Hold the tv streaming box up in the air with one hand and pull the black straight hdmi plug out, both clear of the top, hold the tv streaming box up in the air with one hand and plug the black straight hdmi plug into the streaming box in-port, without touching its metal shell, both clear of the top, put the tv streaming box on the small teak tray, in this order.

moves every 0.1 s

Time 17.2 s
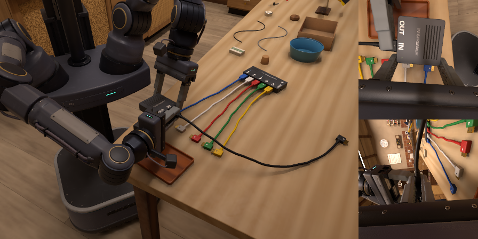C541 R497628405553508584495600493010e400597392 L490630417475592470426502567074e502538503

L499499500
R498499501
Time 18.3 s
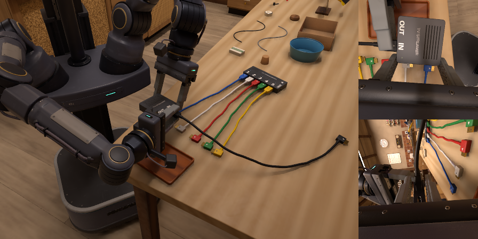C541 R496628405553508585495600493024e400597392 L490630417475592471426501567074e502538503

R499499500
R496499496
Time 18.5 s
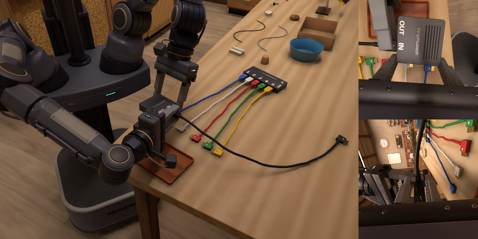C541 R496628405553508585495600493024e400597392 L490630417475592471426501567074e502538503

R493498492
R490497486
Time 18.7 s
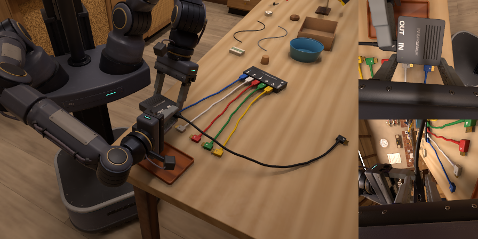C541 R496628404553508585495600493024e400598392 L490630417475592471426501567074e502538503

R487494482
R484487476499501500500
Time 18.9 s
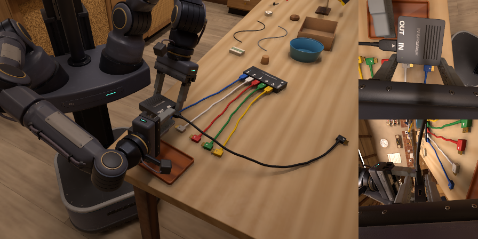C541 R493627400553508585495600493024e399598391 L490630417475592471426501567074e502538503

R482478471498501501500 L499499500
R483468471498501502500 L497500495500499499500
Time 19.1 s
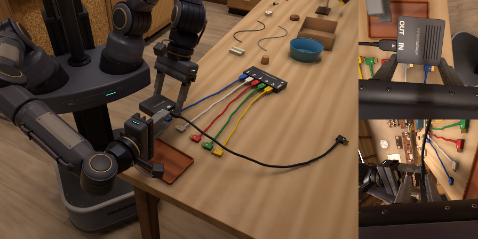C541 R491624395554509584495600492024e398597391 L490630417475592471426501567074e502538503

R485462474497502502500 L496502487501499499500
R488463480497502502500 L495504479502498498500
